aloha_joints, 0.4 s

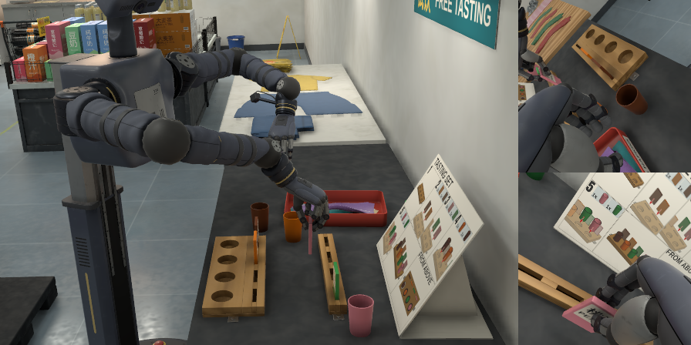R joints 90 25 -110 99 48 -55 75, 568 -22 128, 0 0 -100, 95 31 0, 3, tips 15 36 124, 24 54 125, 6 54 125, -10 42 56, -22 41 51. L joints 51 86 -62 124 111 -58 -54, 362 274 179, 0 0 -100, -14 99 0, 34, tips 15 -22 124, 21 -71 125, 4 -71 125, -12 -72 122, -28 -73 109. Torso joints 737. Base. Camera 1020 -1343 785, -38 86 -35, 92 39 -4
[0.886, 1.494, -1.079, 2.162, 1.941, -1.011, -0.949, 0.35, 0.015, -0.022, 0.124, 0.021, -0.071, 0.125, 0.004, -0.071, 0.125, -0.012, -0.072, 0.122, -0.028, -0.073, 0.109, 1.563, 0.429, -1.915, 1.726, 0.837, -0.956, 1.313, 0.03, 0.015, 0.036, 0.124, 0.024, 0.054, 0.125, 0.006, 0.054, 0.125, -0.010, 0.042, 0.056, -0.022, 0.041, 0.051, 0.737, 0.000, 0.000, 0.000]

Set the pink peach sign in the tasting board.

[0.892, 1.497, -1.073, 2.166, 1.944, -1.018, -0.943, 0.35, 0.015, -0.023, 0.124, 0.021, -0.071, 0.125, 0.004, -0.071, 0.125, -0.012, -0.071, 0.122, -0.028, -0.074, 0.109, 1.593, 0.597, -1.947, 1.856, 0.819, -0.924, 1.285, 0.00, 0.017, 0.052, 0.118, 0.022, 0.046, 0.122, 0.006, 0.047, 0.122, -0.010, 0.042, 0.056, -0.021, 0.041, 0.051, 0.734, 0.000, 0.000, 0.000]
